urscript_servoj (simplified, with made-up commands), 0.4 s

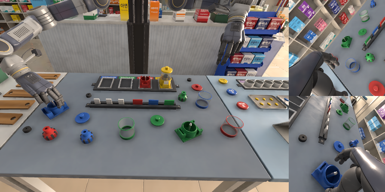R joints 54 75 -90 49 116 -72 -82, 559 -346 55, 0 0 -100, 36 93 0, 72, tips 15 3 124, 24 90 126, 6 90 125, -10 41 66, -21 39 60. L joints 95 86 -82 107 95 -62 -10, 426 373 203, 0 0 -100, -94 35 0, 66, tips 15 -6 124, 24 -87 125, 6 -88 125, -10 -40 66, -22 -39 60. Torso joints 566. Base. Camera 982 36 445, -77 1 -64, 0 100 2
right: servoj([0.9455, 1.3111, -1.5701, 0.8597, 2.0206, -1.2572, -1.4353])
right: rq_move(64)
right: set_thumb([0.015, 0.003, 0.124])
right: set_index([0.024, 0.090, 0.126])
right: set_middle([0.006, 0.090, 0.125])
right: set_ring([-0.010, 0.041, 0.066])
right: set_little([-0.021, 0.039, 0.060])
left: servoj([1.6525, 1.5048, -1.4267, 1.8639, 1.6530, -1.0868, -0.1724])
left: rq_move(79)
left: set_thumb([0.015, -0.006, 0.124])
left: set_index([0.024, -0.087, 0.125])
left: set_middle([0.006, -0.088, 0.125])
left: set_ring([-0.010, -0.040, 0.066])
left: set_little([-0.022, -0.039, 0.060])
set_torso([0.566])
set_base([0.000, 0.000, 0.0000])

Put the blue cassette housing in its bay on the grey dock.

right: servoj([0.9295, 1.2690, -1.5735, 0.8188, 2.0074, -1.2352, -1.4759])
right: rq_move(97)
right: set_thumb([0.015, 0.010, 0.124])
right: set_index([0.024, 0.086, 0.126])
right: set_middle([0.006, 0.085, 0.125])
right: set_little([-0.022, 0.039, 0.060])
left: servoj([1.6535, 1.5023, -1.4295, 1.8647, 1.6505, -1.0848, -0.1733])
left: rq_move(78)
left: set_middle([0.006, -0.087, 0.125])
left: set_little([-0.021, -0.039, 0.059])
set_torso([0.567])
set_base([0.000, 0.000, -0.0002])
